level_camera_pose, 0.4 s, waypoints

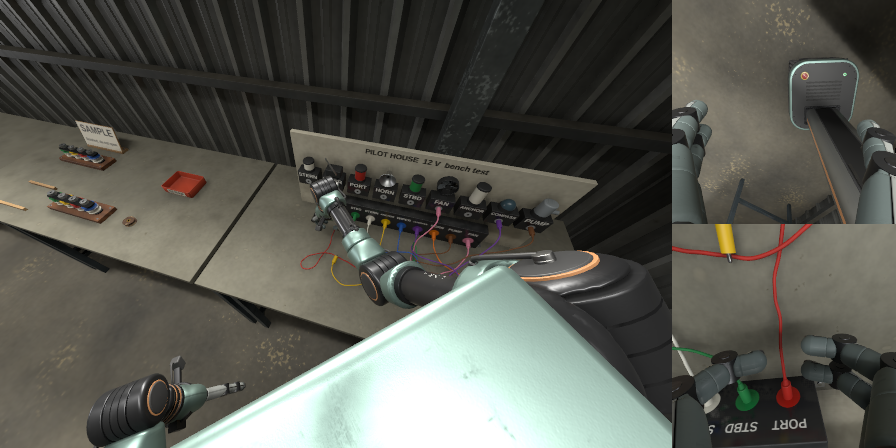R -22 712 513, 5 99 13, -94 0 35, 26, tips 0 -22 129, 12 21 131, -12 21 131. L -301 667 -20, 1 100 0, 93 -1 36, 126, tips 0 75 145, 12 -74 147, -12 -74 147. Base. Head -26 53. Camera 798, 0 80 60, 100 0 0
R495678378505599513406500535026t500500500i500500500m500500500 L425667245501600500593499536126t500500500i500500500m500500500 B500500500 E500500

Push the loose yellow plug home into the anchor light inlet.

R495678379505599513406500535026t500500501i500499500m500501500 B490503500
